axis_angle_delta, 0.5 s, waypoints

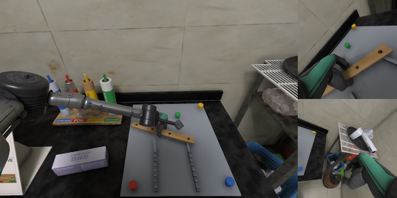R 395 -301 1131, 0 0 -100, 99 -14 0, 11, tips 14 28 124, 15 65 125, 7 44 74, -10 41 66, -22 39 60. L 533 172 816, 0 0 -100, -100 -3 0, 27, tips 15 -25 124, 24 -67 125, 6 -67 125, -10 -40 59, -21 -40 54. Base. Head 23 34. Camera 117 35 1353, 71 33 -62, 40 -92 -3

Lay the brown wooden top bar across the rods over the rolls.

right position: -0.1 0.0 -0.1; gripper: 1.2; thumb: -0.1 0.0 0.0; index: 0.0 0.0 0.1; middle: 0.0 0.0 0.0; ring: 0.0 0.0 -0.1; little: 0.0 0.0 0.0
left position: -1.6 3.7 7.0; rotation: 0.11 0.50 0.86 0.2; gripper: 1.2; thumb: 0.1 -2.1 -0.7; index: -0.1 1.2 -0.3; middle: 0.0 1.1 -0.4; ring: 0.0 -0.2 -0.3; little: 0.0 -0.2 -0.3
base: 0.0 0.0 0.0
